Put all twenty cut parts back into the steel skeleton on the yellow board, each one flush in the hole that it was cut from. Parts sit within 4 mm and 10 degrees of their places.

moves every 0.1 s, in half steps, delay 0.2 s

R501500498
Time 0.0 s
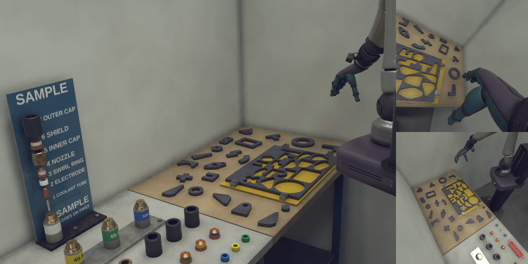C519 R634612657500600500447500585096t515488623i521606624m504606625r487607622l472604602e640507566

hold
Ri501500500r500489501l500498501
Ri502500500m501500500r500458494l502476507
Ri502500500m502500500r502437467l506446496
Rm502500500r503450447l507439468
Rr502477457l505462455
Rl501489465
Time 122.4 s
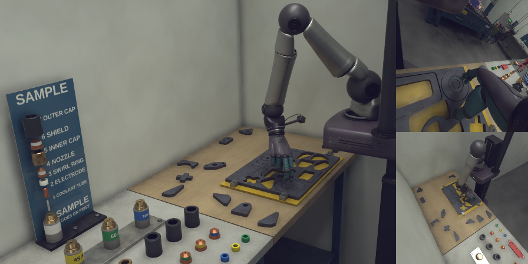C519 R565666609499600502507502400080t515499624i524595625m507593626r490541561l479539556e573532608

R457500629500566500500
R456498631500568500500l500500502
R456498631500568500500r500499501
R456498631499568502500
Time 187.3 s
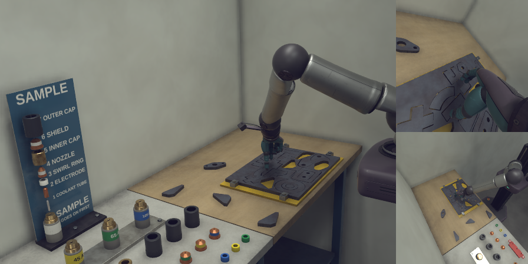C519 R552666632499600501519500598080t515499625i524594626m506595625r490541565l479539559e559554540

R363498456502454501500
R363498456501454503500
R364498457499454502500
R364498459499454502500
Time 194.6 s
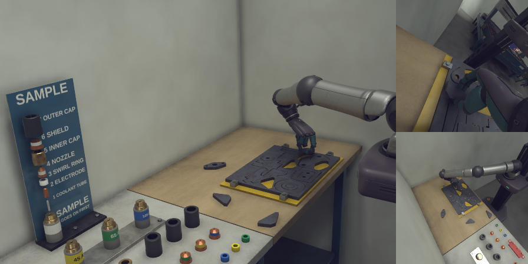C519 R599670667499600500567501425025t516524624i524565626m507563625r490543556l478542551e588591602

R500496496
hold
hold
hold
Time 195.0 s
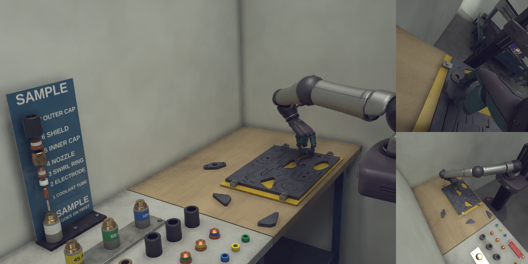C519 R599670666499600500567501425025t515524624i524565626m507563625r490543556l478542551e588591602

hold
R497502490504506495500
R495508485507510492500
R495510485
R499510491
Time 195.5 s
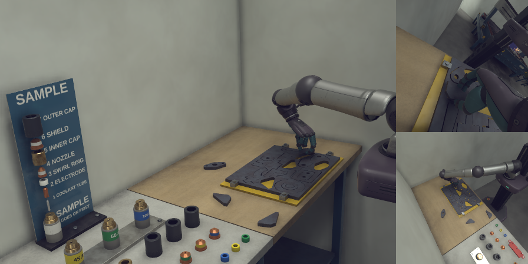C519 R598670666500600501566501425025t515524624i524565626m507563625r490543556l478542551e587590601

R500504496503502499500
hold
hold
hold
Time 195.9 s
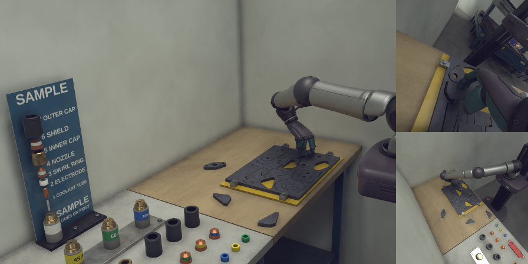C519 R598672665503600504563501423025t515524624i524565626m507563625r490543556l478542551e585591600

R501500498t502520495i498489497m499493497
R501498498t501507499i499496499m500497499
Rt500499500i500501500m500501500
R501496498t500497500i500503500m500503500
R494482498t500496500i500505500m500505500e496498499
R486466497500498500500t500486499i500517499m500518500r500498503l500499504e491488490
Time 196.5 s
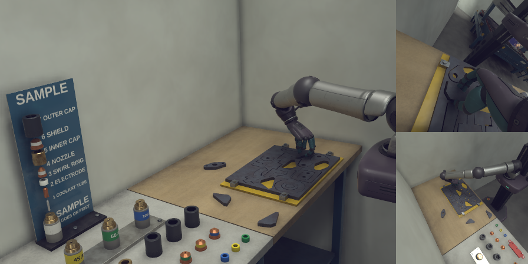C519 R598672665503600504563501422028t515522625i524566626m507563625r490543556l478542551e585591600

R464462495500486500500t500476500i500526500m500524501r500497504l500499503e480488486
R443470493499472502500t500482500m500524500r500498506l501498506e470494478
R427482494499456502500l500500503
R421492493500444500500i499503499l500500503
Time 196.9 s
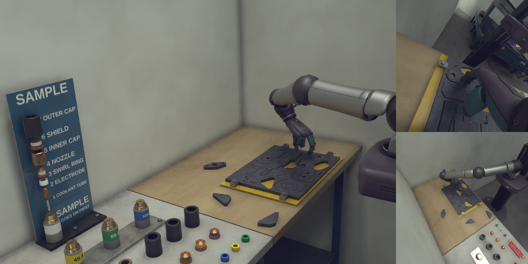C519 R596668665503600504565501424058t515509625i524583626m507580626r490541559l478541553e583589599

R419496493500438500500r500500502l500500502
R418498490498436499500r500500502
R420498491498436499500r500500502
R419498493498434499500r500500502l501500501
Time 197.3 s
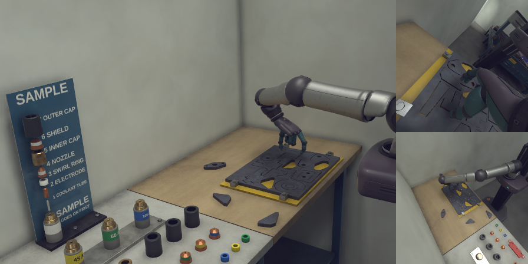C519 R582666664501600504584501446080t515499624i524594625m507594625r490540563l478540557e576589592

R419500493500434500500
R419498493500434500500
R419498493500434500500l500499501
R419498493500434500500
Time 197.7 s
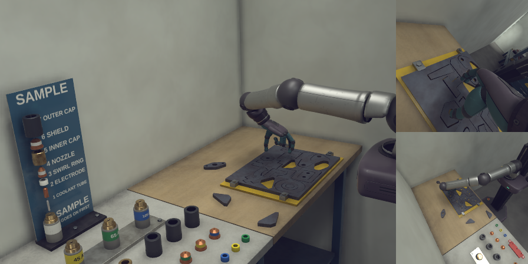C519 R570666663500600503597500476080t515499624i523594625m507594625r490540565l478540559e568588584

R419498495500434500500
R419498495500436500500
R421498493498436499500
R419500493498434499500
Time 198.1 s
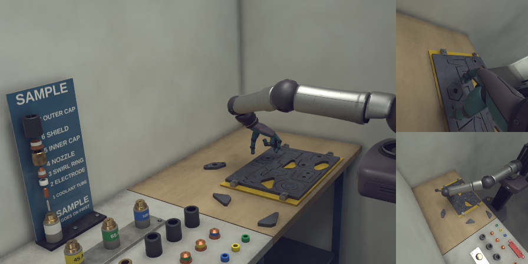C519 R556666662499600503599500515080t515499624i523594625m507594625r490540566l478539560e562587575

R419500493500434500500e479498460
R421500493500434500500e481500461
R420498495501436498500e487500467
R420498495501436498500
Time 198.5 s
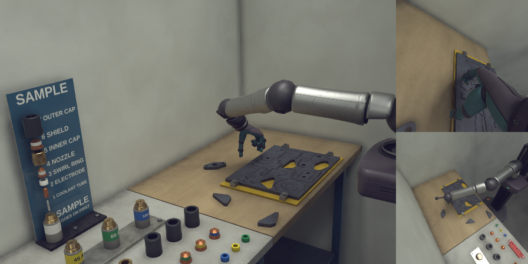C519 R540666661499600501583500556080t515499624i523594625m507594625r490540566l478539560e559586568

R419498495500434500500
R419498493500434500500
R419498493502434501500
R421500493502436501500
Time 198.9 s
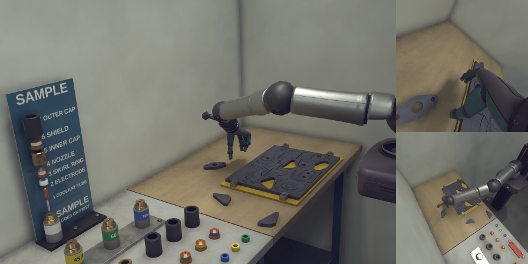C519 R528666660500600501560499580080t515499624i523594625m507594625r490540566l478539560e556585563

R423508494502438501500
R427516496500440500500
R446528496500450500500
R468534499500464500500
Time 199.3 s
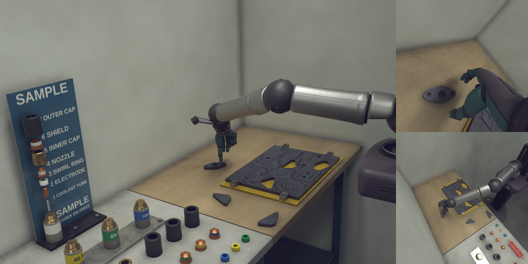C519 R512666659500600501521499598080t515499624i523594625m507594625r490540566l478539560e556584562

R487528499500480500500
hold
hold
hold
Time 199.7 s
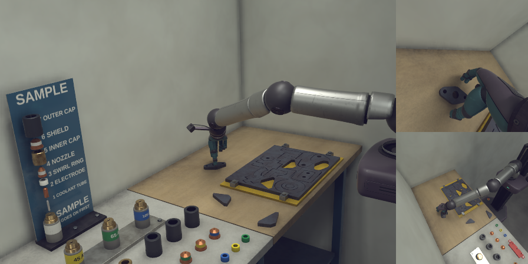C519 R504672659501600501496499600080t515499624i523594625m507594625r490540566l478539560e557586565

hold
R504498500
R504502500t500506500i500493500m500494500
R504518500501500503500t500512500i500487500m500488500
R505534498i500487500m500488500
R505530498t500511500i500488500m500488500
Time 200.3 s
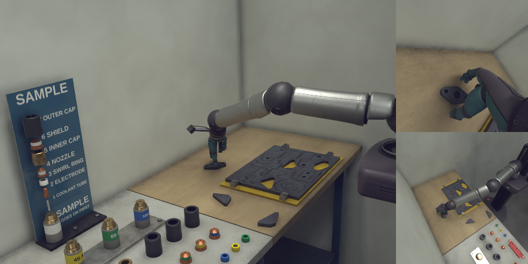C519 R504672659501600501495499600078t515500625i523593625m507593625r490540566l478539560e557586565

R504514500t500510500i500488500m500488500
Rt500510500i500495500m500489500
Rt500505500i500502500m500495500
Rt501511498i500495499m499496498r500500499l501501499
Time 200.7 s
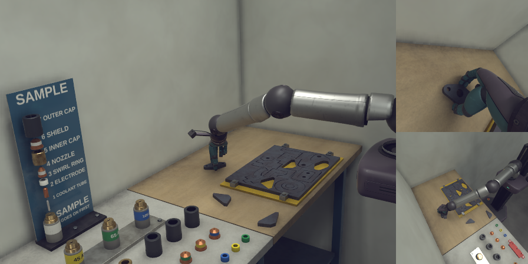C519 R504677659500600502495498600048t515514625i524577625m507577625r490540566l478539560e557589565

R503498499t502525495i499487498m499489496r500500497l501500497
Rt503535490i498482496m499483494l501500497
R502494501r500500497l501500497
R504478500t502536489i498480496m499481494r500500497l501501497
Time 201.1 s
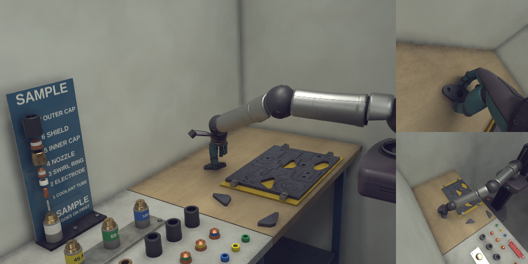C519 R505677659500600501495499600044t516517624i524575625m506575625r490540564l479539558e557589565

R509458499499498502500
R525438497499490502500t502535489m500481494r500500497l500500498
R546432492499482502500t502533490i498482495m500483494l500500498
R576450486500474500500t502530492i498484496m500484495r500501497l500500498
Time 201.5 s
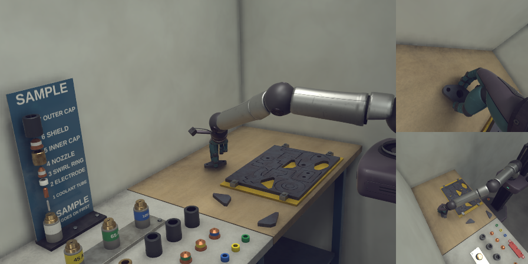C519 R505674659499600501495499600043t515517625i524574626m505574625r490540561l479540555e557586565

R597472481500468500500t502528493i499485497m500485496l500501498
R615492480498466499500t502527494i499486497m500486496r500501498
R623496476498466499500t501526494i499487497m500487496r500501499l500501499
R631498475498468499500t501524494r500501499l500501499
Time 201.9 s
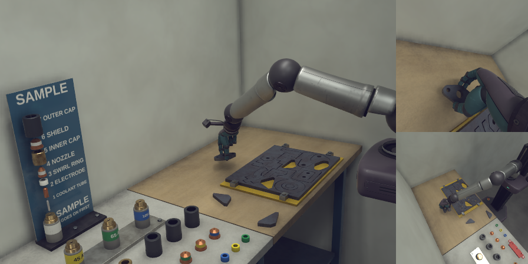C519 R515666657499600501482499598043t515516624i524574626m506574625r490541558l479540552e560568563

R637496473498470499500t501523495i498488497m500488496
R646496472498472499500t502524495r499501499
R653496470498474499500t502528494i498487497m499486496r499501499
R657496470498474499500t503530493i498486497
